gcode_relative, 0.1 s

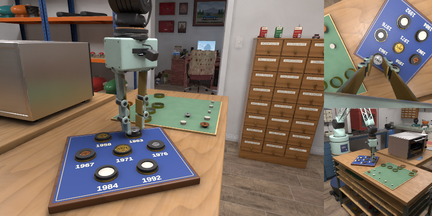R 803 2 918, 1 0 -100, -88 47 0, 36. Base. Camera 291 -255 1155, 90 29 -31, 32 -95 2

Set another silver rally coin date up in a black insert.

G91 G1 X-0.1 Y0.0 Z-1.3 A0.0 B0.0 C0.0 S33.4
